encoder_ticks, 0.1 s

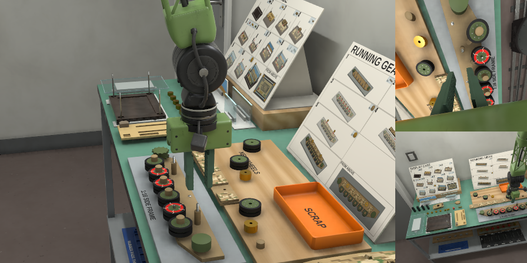R joints 9 59 108 -1 12 -96, 815 -114 70, 1 0 -100, -100 2 -1, 25. Torso joints 858. Base. Camera 559 -1020 580, 25 89 -39, 96 -27 0
2145,2723,3279,2036,2187,951,25,858,0,0,2048

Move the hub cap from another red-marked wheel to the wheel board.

2110,2715,3321,2039,2155,982,25,858,0,0,2048
